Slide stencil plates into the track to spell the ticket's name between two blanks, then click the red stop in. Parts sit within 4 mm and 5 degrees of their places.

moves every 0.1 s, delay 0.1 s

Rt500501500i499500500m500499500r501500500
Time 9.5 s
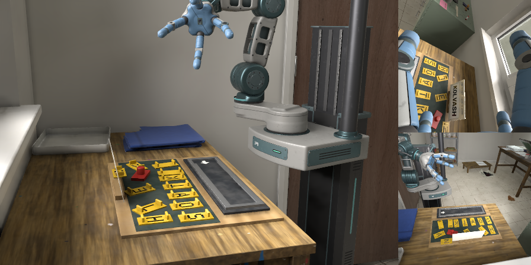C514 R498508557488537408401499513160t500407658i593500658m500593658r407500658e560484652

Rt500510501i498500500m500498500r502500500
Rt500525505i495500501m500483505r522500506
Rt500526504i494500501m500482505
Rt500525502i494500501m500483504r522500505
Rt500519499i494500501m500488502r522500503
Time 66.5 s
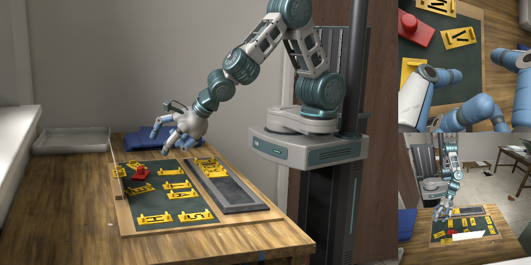C514 R476593566441578522533499594066t500482657i562500658m500567658r524500598e562492564

R470500500498461501500
R470500500498462502500
R469502500498463502500
R471503501498466502500
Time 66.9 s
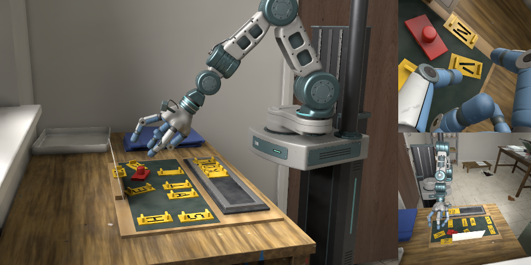C514 R464593565437577487479499598066t500482657i562500658m500567658r524500598e556491576

R476506502499471501500
R483507501499480501500
R490506500499488501500
R496503500499494500500
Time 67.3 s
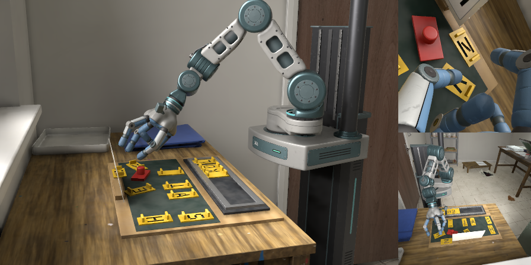C514 R455596564445576465446499584066t500482657i562500658m500567658r524500598e542495585

hold
hold
Rt500488500m500489500
Rt500484499m500481500
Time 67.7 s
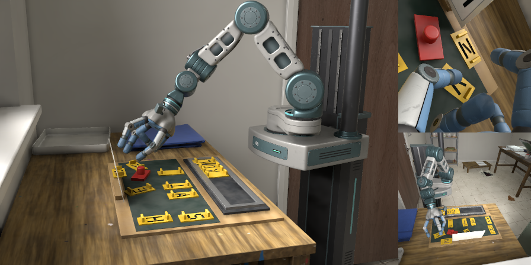C514 R455596564446576463443500582066t500482657i562500658m500567658r524500598e539497587

Rt500483500m500481500
Rt500484500m500484500
hold
hold
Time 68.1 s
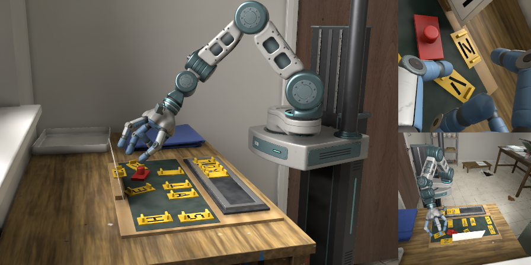C514 R455596564446576463443500582066t500461657i562500658m500547658r524500598e539497587

hold
Rt500499500
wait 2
R499507500
R498514501
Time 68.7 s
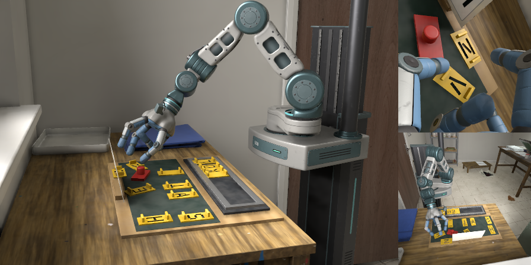C514 R455596564446576463443500582067t500457657i562500658m500543658r524500598e539497587

R499514501
R500509500500499500500
R501505500
hold
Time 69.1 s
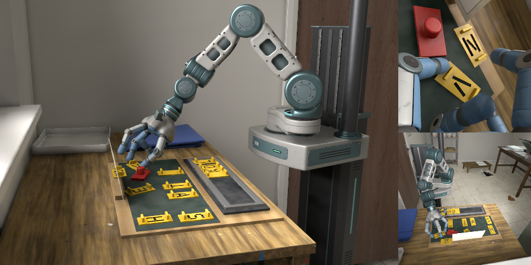C514 R454601564447576462442500582067t500457657i562500658m500543658r524500598e536499587

hold
hold
Rt500506500m500489500
hold
hold
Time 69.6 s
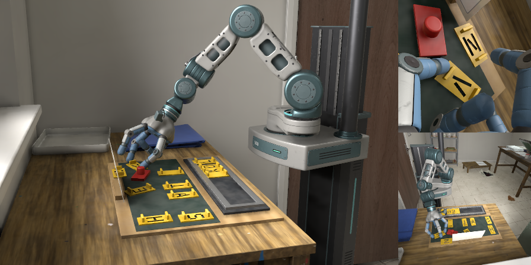C514 R454601564447576462442500582061t500460657i562500658m500539658r524500598e536499588

Rt500503500m500494499
Rt500505500m500492498
Rt500507499m500489497
Rt500508499m500487496
Rt500509498m500484495
Rt500510497m500482494
Rt500511496m500481493
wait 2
R500494500
R501488501
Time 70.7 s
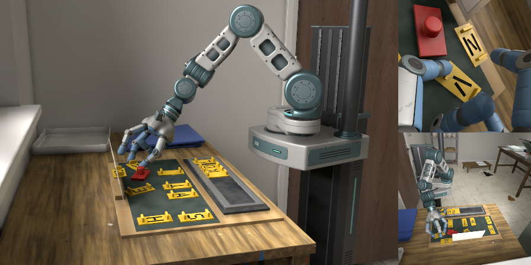C514 R454601564447576462442500582053t500462658i562500658m500535658r524500598e536499588

R504481502500497500500
R508479504500494500500
R518484508500486500500
R528491513500478500500e506500519
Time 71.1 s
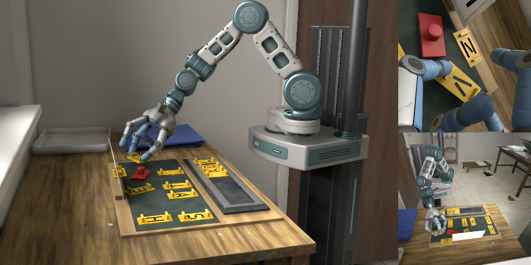C514 R456595565448576460439500579053t500462658i562500658m500535658r524500598e540496588

R537496517499471500500
R542499518499467500500
R544500519500465499500e487502524
R544501519500464499500e485501521
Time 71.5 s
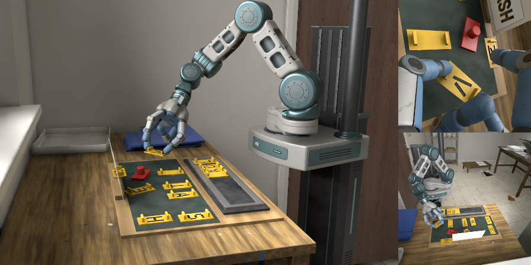C514 R471592571466575444414499551053t500462658i562500658m500535658r524500598e541496597

R544501518499464499500
R544502517499465499500
R539504515500469499500e489505510
R532507512500474499500
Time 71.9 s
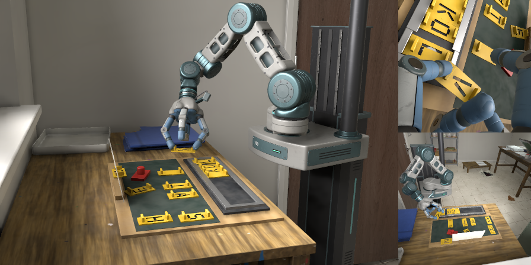C514 R491592578498576435400499503053t500462658i562500658m500535658r524500598e537497604

R522507508500482499500
R514506505500489499500
R507507500
R503508495
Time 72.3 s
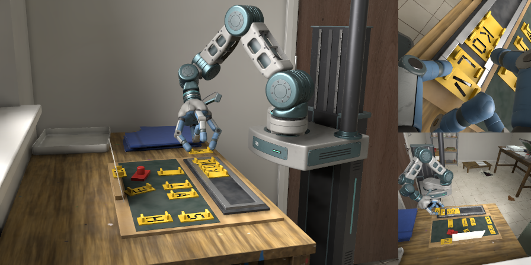C514 R501595582516575436403500475053t500462658i562500658m500535658r524500598e535499606

R503506491
R503503488500499500500
R504501485
R505500484
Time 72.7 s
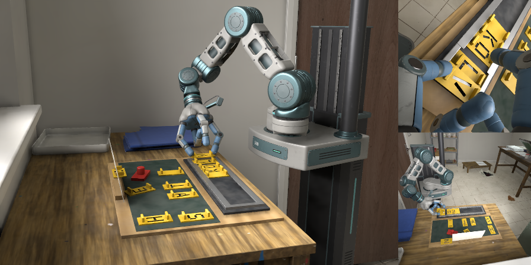C514 R503597579517575436404500474053t500462658i562500658m500535658r524500598e535500605

R505500483
R504500484
R504500486
R503500489
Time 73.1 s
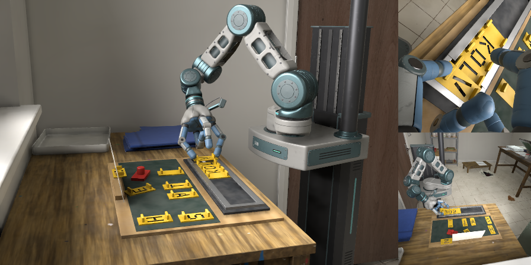C514 R505597572518575437404500473053t500462658i562500658m500535658r524500598e537498601

R501500494
R500500499
R498499506
R497499511
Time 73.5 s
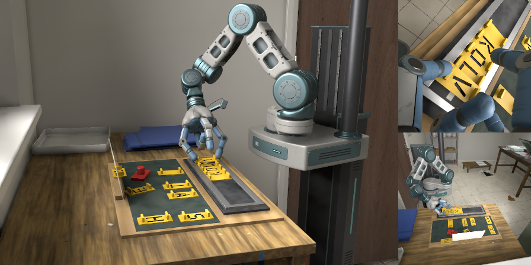C514 R505597569518575437404500473053t500462658i562500658m500535658r524500598e537498600

R498500509
hold
hold
hold
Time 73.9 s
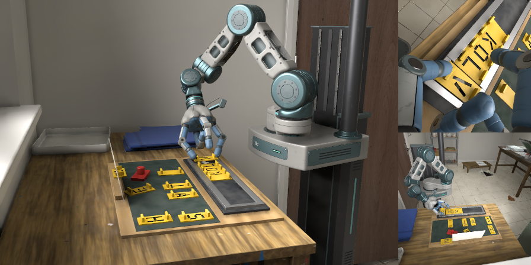C514 R505597572517575437404500473053t500462658i562500658m500535658r524500598e537498601

R498501499
R497502498500501500500
R498502498
hold
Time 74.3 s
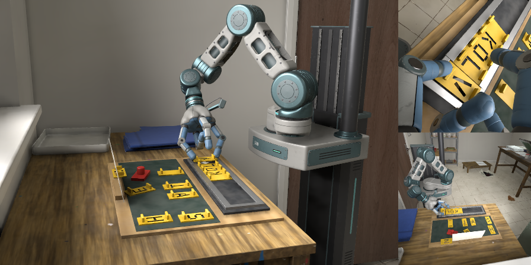C514 R504598572517575437403500474053t500462658i562500658m500535658r524500598e536498601

R500501500
R500502500
hold
hold
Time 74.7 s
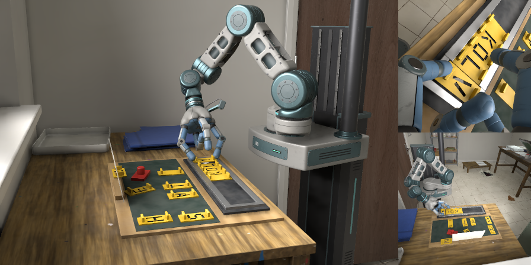C514 R504598571517575436403500474053t500462658i562500658m500535658r524500598e536499602

hold
Rt500492500m500511500
Rt500489500m500512500
Rt500486500m500512500
Rt500495500m500514500
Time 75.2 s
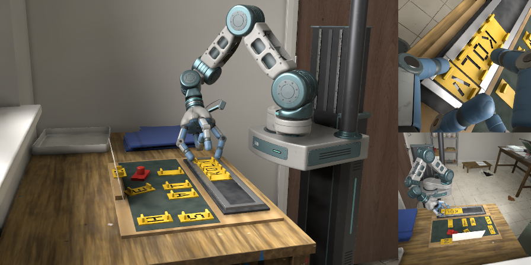C514 R504598571517575436403500474068t500455658i562500658m500542658r524500598e536499601

Rt500503500m500507500
Rt500507500m500499500
Rm500494500
Rm500493500
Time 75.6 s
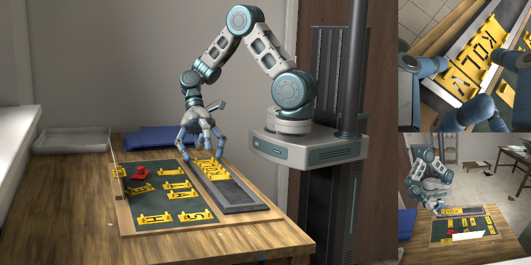C514 R504598571517575436403500474074t500455658i562500658m500549658r524500598e536499601

hold
hold
hold
R500496500
R499492499
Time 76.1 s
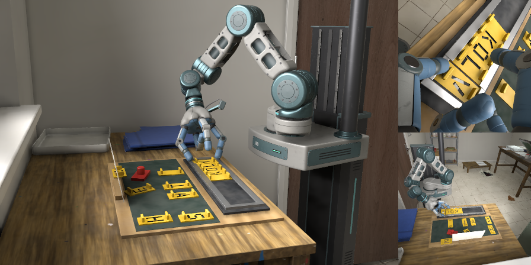C514 R504598571517575436403500474068t500457658i562500658m500544658r524500598e536499602

R499488495
R498487489
R495490475m500500499
R491494460501500500500
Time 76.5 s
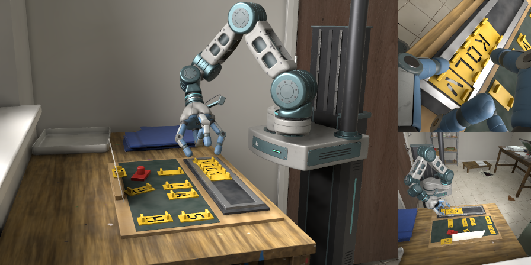C514 R504594569517575437403500474068t500457658i562500658m500543658r524500598e537496599

R488498448
R487499441
R487500438500500501500
R486500437501500501500e495509471
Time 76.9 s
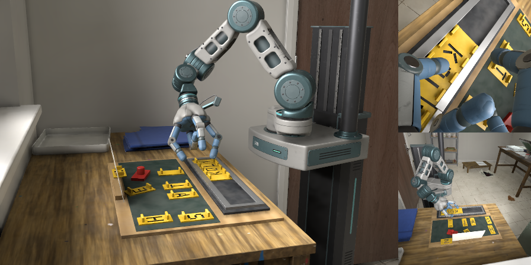C514 R499593549517576438403501474067t500457658i562500658m500543657r524500598e535496590

R486500437e493510470
R487501438
R487505446500501501500
R490507455
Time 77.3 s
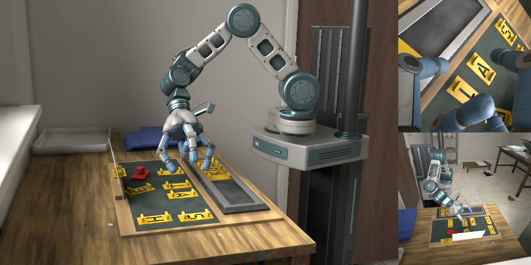C514 R493593523517577439404501473067t500457658i562500658m500543657r524500598e531500577

R493508469
R495507481500500501500
R497504492
hold
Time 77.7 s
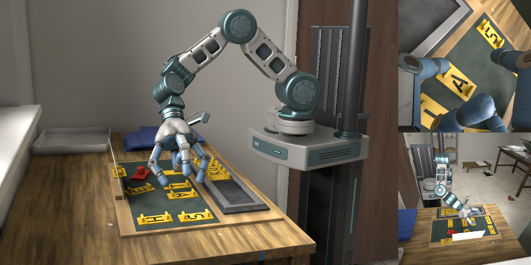C514 R490596508517578440404500474067t500457658i562500658m500543657r524500598e527503570

hold
hold
hold
R500506500
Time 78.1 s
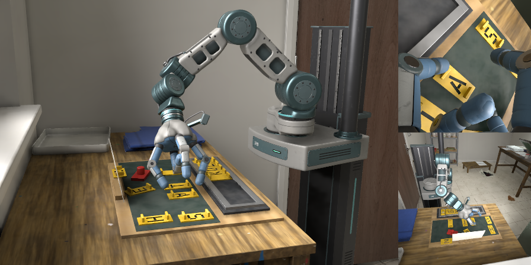C514 R490596508517578440404500474067t500457658i562500658m500543657r524500598e527504569

R500512499500501500500
R500513499
R501509500
R500504500
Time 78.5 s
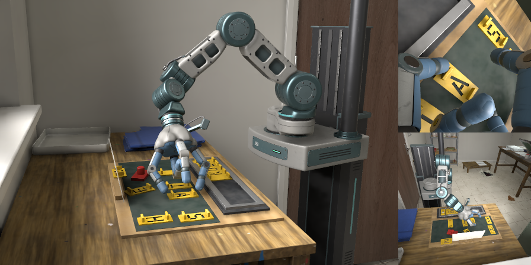C514 R490600507516578439403500474067t500457658i562500658m500543657r524500598e525505569

R500501500
hold
hold
Rt500506500m500489500
hold
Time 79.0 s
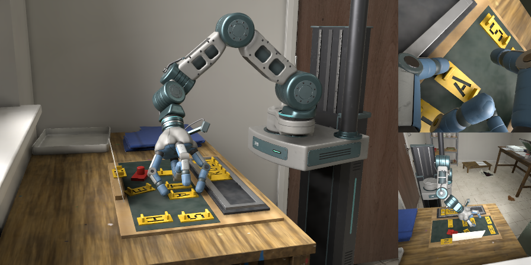C514 R490601507516578439403500474067t500457658i562500658m500543657r524500598e525506569

hold
Rt500503500m500495500
Rt500505499m500493499
Rt500507498m500490499
Rt500508497m500487498
Rt500509497m500485497
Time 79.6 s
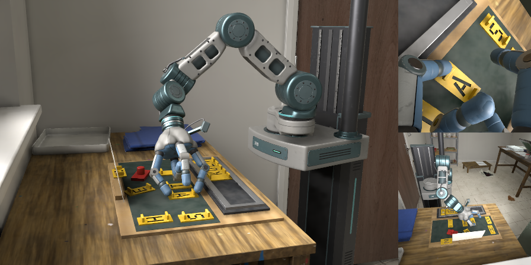C514 R490601507516578439403500474055t500462658i562500658m500535658r524500598e525506569

Rt500510497m500483495
Rt500511497m500483494
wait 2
R500495500
R500488501
R500482503500503500500
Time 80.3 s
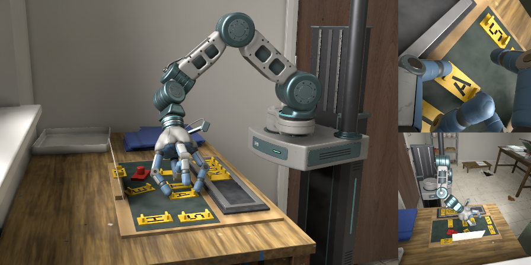C514 R490600507516578439403500474053t500462658i562500658m500535659r524500598e526505569

R501480507500508500500
R503484514500517500500
R506491520500525500500
R508496526500532500500
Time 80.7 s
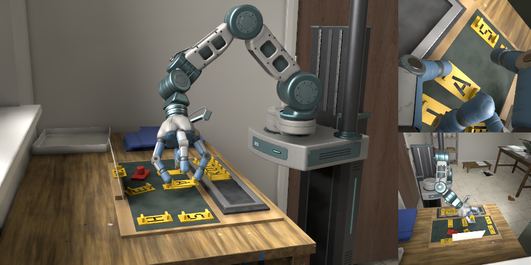C514 R490593510508578438401500487053t500462658i562500658m500535659r524500598e533499571

R509499530500537500500
R510500532501539500500
R510500531501540500500
R509500530501540500500
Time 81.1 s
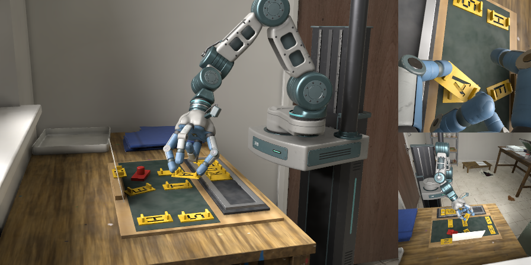C514 R493592523476578442407500538053t500462658i562500658m500535659r524500598e553490575

R508500530501540500500
R507500529501540500500e543496498
R507500528501540500500e536500496
R507499528501540500500e525502492
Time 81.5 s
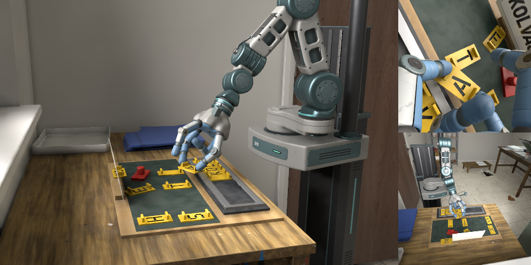C514 R496592536449578464444501583053t500462658i562500658m500535659r524500598e572486575

R505499528501540501500
R504499527501541501500
R505499527501541500500
R504500527501541500500
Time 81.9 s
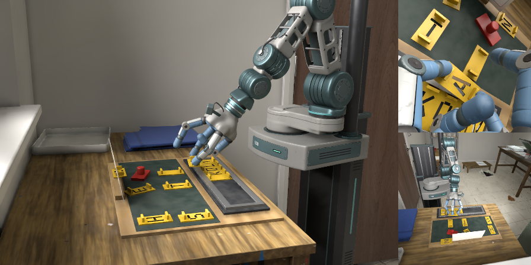C514 R498592549438578498498501600053t500462658i562500658m500535659r524500598e580487571

R504500527501541500500
R503500527501541500500
R502501528501540500500
R502502528501540500500
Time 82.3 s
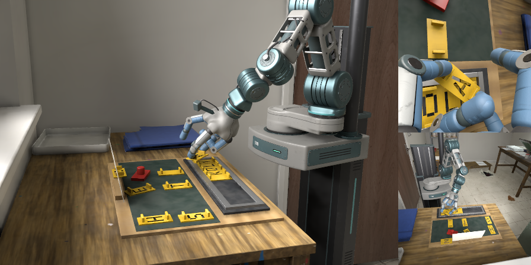C514 R501592562447578533554501584053t500462658i562500658m500535659r524500598e576490563

R502502528501539500500
R501503525500535499500
R501505521500529499500
R501505515500519500500
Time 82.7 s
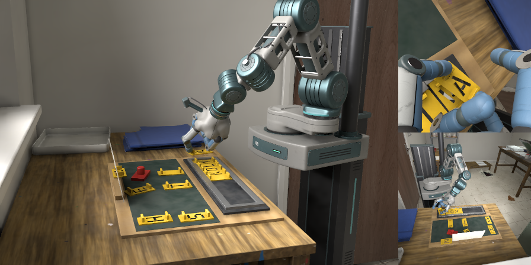C514 R502593575473578556590500543053t500462658i562500658m500535659r524500598e564495557

R501505508500511500500
R501506502501505500500
R501508495
R502506491500500500500
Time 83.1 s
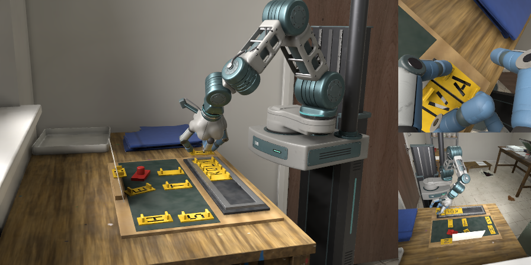C514 R503595579485578561597500524053t500462658i562500658m500535659r524500598e558497555

R503503488e504506495
R504501486
R505501484
R504500483
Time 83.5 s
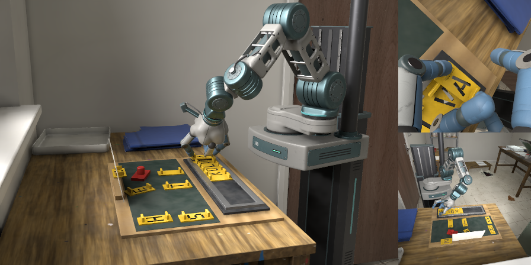C514 R504597574485578561597500524053t500462658i562500658m500535659r524500598e559500553

R504500483
R504500485
R503500489e504506495
R501500495
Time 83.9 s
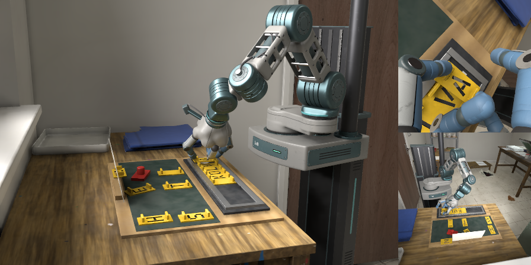C514 R506597567485578561597500524053t500462658i562500658m500535659r524500598e560501549

R500500500
R498500506
R497500510
R498500508
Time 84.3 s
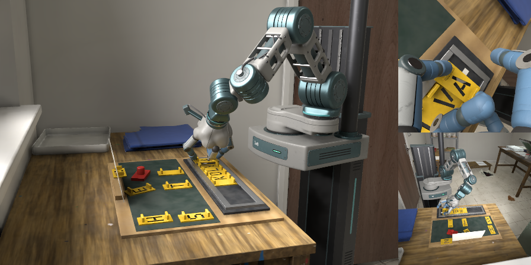C514 R506597567485578561597500524053t500462658i562500658m500535659r524500598e560502549

hold
hold
hold
R500500502
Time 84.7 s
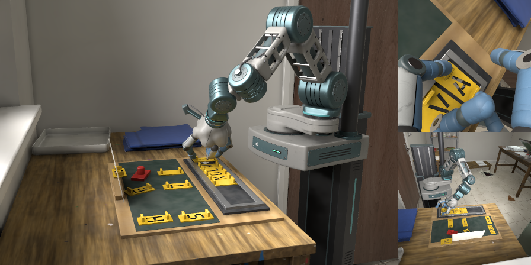C514 R506597569485578561597500524053t500462658i562500658m500535659r524500598e560501550

R500501503
hold
R500501501
R500502500
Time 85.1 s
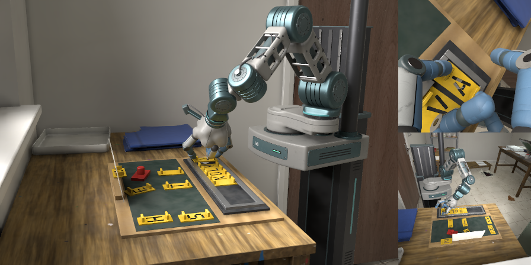C514 R506597569485578561597500524053t500462658i562500658m500535659r524500598e560501551

R500503500
R500503500
hold
hold
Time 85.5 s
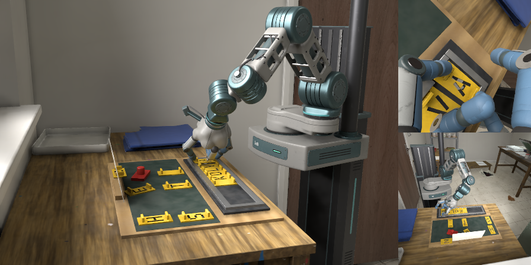C514 R506598569485578561597500524053t500462658i562500658m500534659r524500598e560502550

Rt500502500m500497497
R501500501t500503500
Rt500505500
Rt500507498m500494496
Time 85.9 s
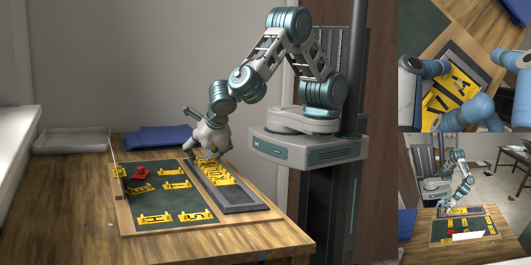C514 R506598570485578561597500524055t500461658i562500658m500535658r524500598e560502550

Rt500509497m500493497
Rt500511496m500491497
hold
hold
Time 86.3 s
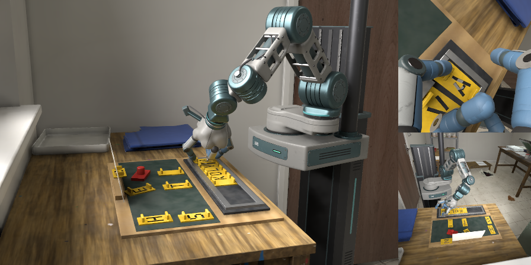C514 R506598570484578561597500524053t500462658i562500658m500535657r524500598e560502550

R501500501500499499500t500501500m500496501
Rt500502500m500494502
Rm500492502
R500500500500500500500t500505499m500490500
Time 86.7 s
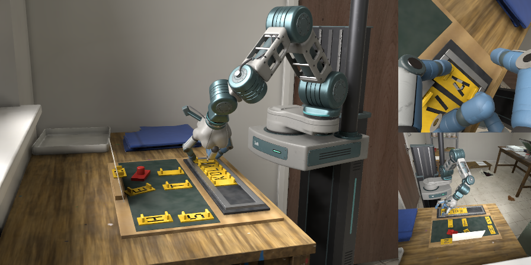C514 R506598570484578561597500525054t500461658i562500658m500534659r524500598e560502551

Rt500507498m500490498
Rt500500499m500503500
Rt500496499m500511499
Rt500492500m500510499
Rt500489500m500510499
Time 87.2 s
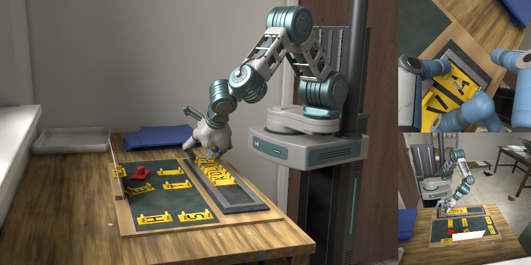C514 R506598570484578561597500525056t500460658i562500658m500535660r524500598e560502551

Rt500496501m500512499
Rt500502500m500510500
Rt500505500m500501500
Rm500496500
